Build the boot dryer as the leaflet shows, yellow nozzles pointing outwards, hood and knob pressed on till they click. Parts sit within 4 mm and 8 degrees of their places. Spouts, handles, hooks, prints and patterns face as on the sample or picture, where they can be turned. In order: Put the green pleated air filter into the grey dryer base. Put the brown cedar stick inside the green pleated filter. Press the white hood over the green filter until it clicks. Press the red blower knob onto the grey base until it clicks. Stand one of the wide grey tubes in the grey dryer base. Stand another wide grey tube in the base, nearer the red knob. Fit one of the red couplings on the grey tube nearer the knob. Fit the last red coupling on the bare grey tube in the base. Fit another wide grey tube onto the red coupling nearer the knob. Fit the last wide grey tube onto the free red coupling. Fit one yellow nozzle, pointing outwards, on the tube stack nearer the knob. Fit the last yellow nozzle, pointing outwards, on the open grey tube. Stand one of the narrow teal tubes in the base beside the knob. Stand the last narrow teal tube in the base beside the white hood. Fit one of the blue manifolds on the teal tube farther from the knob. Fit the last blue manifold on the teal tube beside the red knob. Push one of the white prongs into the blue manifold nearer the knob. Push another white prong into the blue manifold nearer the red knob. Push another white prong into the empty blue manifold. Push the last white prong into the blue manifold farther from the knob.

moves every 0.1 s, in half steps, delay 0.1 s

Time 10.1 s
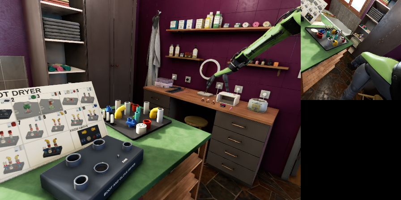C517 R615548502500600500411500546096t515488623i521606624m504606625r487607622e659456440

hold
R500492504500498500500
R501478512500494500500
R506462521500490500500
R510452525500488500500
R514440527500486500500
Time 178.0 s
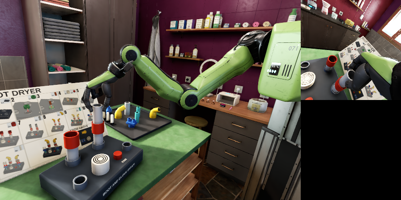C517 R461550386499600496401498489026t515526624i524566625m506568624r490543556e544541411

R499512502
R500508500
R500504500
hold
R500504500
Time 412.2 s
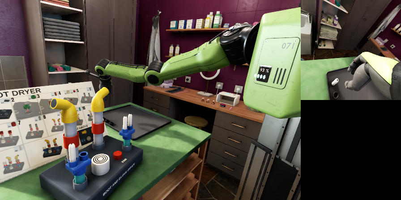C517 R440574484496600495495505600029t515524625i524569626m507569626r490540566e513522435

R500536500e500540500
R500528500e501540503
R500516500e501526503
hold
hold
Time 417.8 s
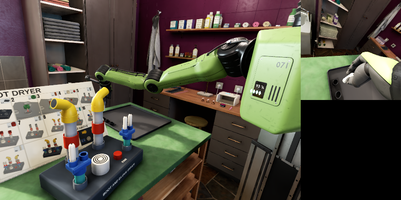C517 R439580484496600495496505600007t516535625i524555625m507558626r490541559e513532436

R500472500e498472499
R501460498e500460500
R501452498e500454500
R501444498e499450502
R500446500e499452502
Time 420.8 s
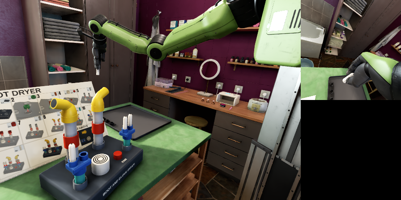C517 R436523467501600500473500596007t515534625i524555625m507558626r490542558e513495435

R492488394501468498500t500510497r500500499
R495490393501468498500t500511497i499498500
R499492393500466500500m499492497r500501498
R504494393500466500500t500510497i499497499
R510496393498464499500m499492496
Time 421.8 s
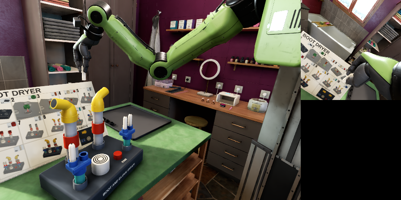C517 R439520413501600502421499561006t515535625i524555625m507558626r490543556e516512417

R526504406498464499500
R527506409497464501500
R530508412497466501500
R532508413498464499500
R533510414498464499500
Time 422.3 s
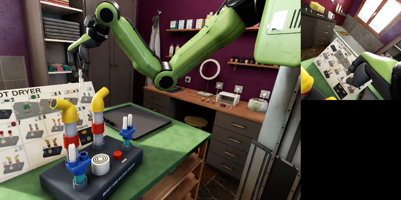C517 R446522389500600501406499533006t515535625i524555625m507558626r490543556e520521406

R535512415497464501500
R534512417497464501500
R536514417497464501500
R538518418497464501500
R540522415494466504500
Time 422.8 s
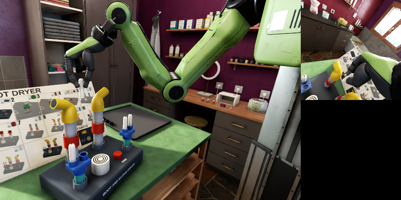C517 R455525367499600500400499500006t515535625i524555625m507558626r490543556e526528392

R540526410490468506500
R541536413484476510500
R536548422480484513500
R526568448485492508500t501510497
R514584476491496505500
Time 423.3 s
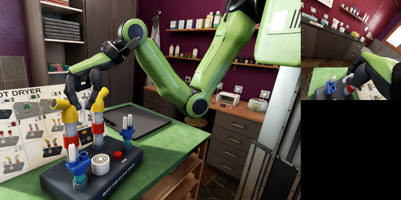C517 R464535346492599488403489479006t515535625i524555625m507558626r490543556e542536378

R504580493
R501560498
R501532498t500508498i500499500m499494497
R501512498500500500500r500499501
R500500500
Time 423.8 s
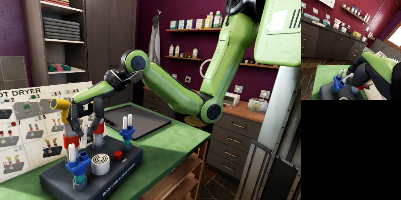C517 R465550344491598486403488478007t515535625i524555626m506558626r490543556e554541379

Ri499498499r500499502
hold
hold
R501500498501498503500
R504500497504494506500
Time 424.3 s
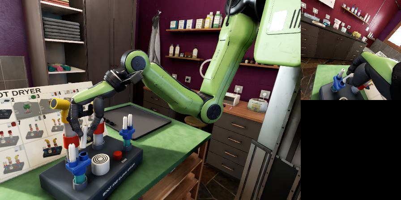C517 R465550344490598486403487478007t515535625i523555625m506557626r490542558e554541379

R504504497504492506500
R501508498
R500510500
R500510500
R500510500
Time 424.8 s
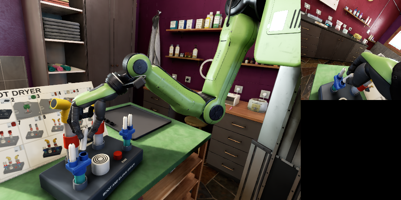C517 R466552344488598487405485474007t515535625i523555625m506557626r490542558e556541379

R500512500
R500512500
R500510500
R500510500
R500510500
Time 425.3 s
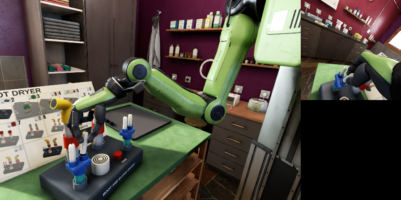C517 R466555344488598487405485474007t515535625i523555625m506557626r490542558e557541379

R500510500500500500500
R500510500
R500512500t499509497
Rt499510497i500497500r500501499
R500506500500500500500i500497499
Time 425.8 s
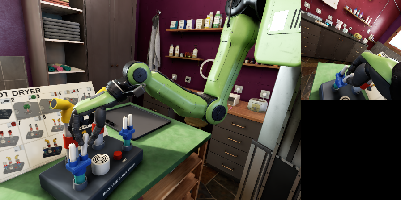C517 R466557344487598487405484475006t516535625i523555625m506557626r490542558e558542380

Rt499510497m500493498r500501498
hold
Rt499505499i500499500m500496499
R498500499t501500500i500500501m500500499r500500501
Rt500498500i500502500m500501499
Rt500497500i500503500m500503500
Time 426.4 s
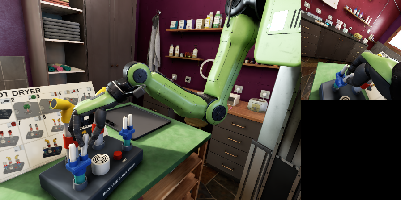C517 R466557344487598487405484475008t516534625i524555626m506558626r490543557e558542380

R499490502t500496500i500504500m500504500
R502472505500502500500t500494500i500509500m500506500r500499502
R503458508t500497500i500507500r500498505
R504454511500502500500m500502500r500498506
R503464508500502500500r500499505
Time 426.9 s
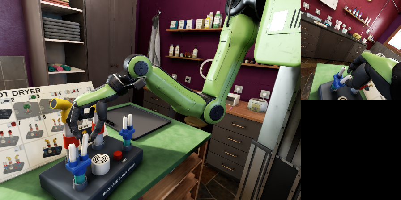C517 R466551345487598487404484475021t515528625i524564626m506565626r490541561e556541380

Rr500499504
hold
hold
R500500500
Rt499506500i499495500m500495500
Rt499507500i499494500m500494500
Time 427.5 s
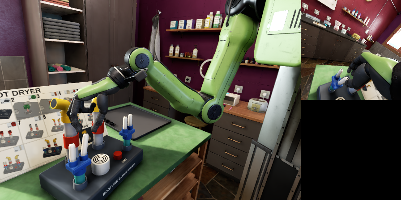C517 R466548346487598487404484476021t515529625i524564626m506564626r490540566e555541380

R503500499t500507499i500494499m500494499
Rt500507499i500494499m500494499
Rt500506500i500495500m500494500
Rt500504500
Rt500504500i500495500m500495500
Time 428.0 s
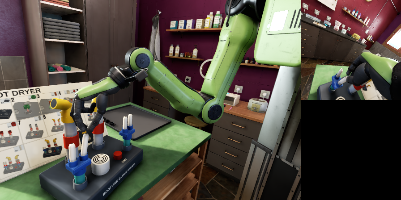C517 R466548346487598487404484476001t515539625i524555625m506555626r490540566e555541380

Rt500503499i500498499m500499499
Rt501507498i499497499m500497498r500500499
R501504498t501512496i499495498m500495497r500500497
R501508498t501513495i499494498m500494497
R499512497t500504499i500498500m500498500r500500497
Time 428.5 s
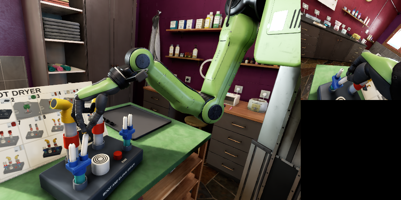C517 R467548346487598487404484476000t515544624i524552625m506551624r490540564e555541380

R499514497t500502500i499499500m500499500r500500497
R499514497
R500516496500500500500t500505498i499497499m500498499r500501498
R500522496t501510496i499495498m500496498
R500526496501498498500t501511495i499493497m499494497r500501498
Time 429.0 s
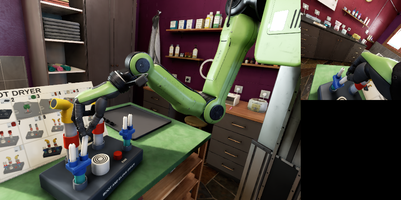C517 R466551345486598487404483476000t516544624i524553626m506551625r490541560e556541380

R499530497r500501498
R499534497r500501498
R501538498m500495498r500501498
R502540501t500506498i498494498m500496498
Rt500502499i498496498m500497499
